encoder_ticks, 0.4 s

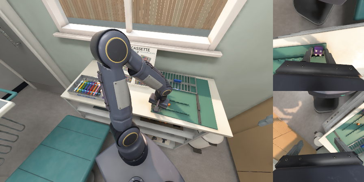R joints -16 13 10 77 -20 99 25, 413 -167 309, 0 0 -100, 0 100 0, 110. L joints -4 11 -3 130 -29 44 48, 319 224 29, -1 0 -100, -41 91 1, 42. Torso joints 414. Base. Head 52 52. Camera 19 59 622, 39 49 -78, 78 -62 0
1867,2193,2167,2921,1815,3179,2327,110,1997,2171,2018,3528,1719,2550,2593,42,414,0,0,2048,2634,2635

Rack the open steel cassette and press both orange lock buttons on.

1867,2193,2167,2922,1815,3179,2327,110,1996,2174,2018,3528,1718,2546,2596,20,414,0,0,2048,2634,2635
